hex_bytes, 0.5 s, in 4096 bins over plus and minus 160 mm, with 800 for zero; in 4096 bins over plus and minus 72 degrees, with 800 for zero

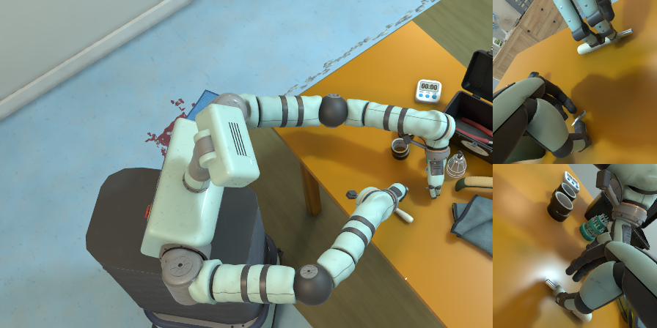R 159 1704 771, 2 100 3, 71 -3 71, 26, tips 13 20 104, 20 59 105, 5 59 105. L 269 1742 822, 0 100 0, -2 0 100, 7, tips 15 -26 90, 15 -53 91, 5 -37 62. Camera 2479, -13 87 47, 99 14 0

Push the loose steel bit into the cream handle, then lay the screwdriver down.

6497FD8F87FF801807AE480080080080080080080080080080080C7FC800800800E72800800800800800800800800800
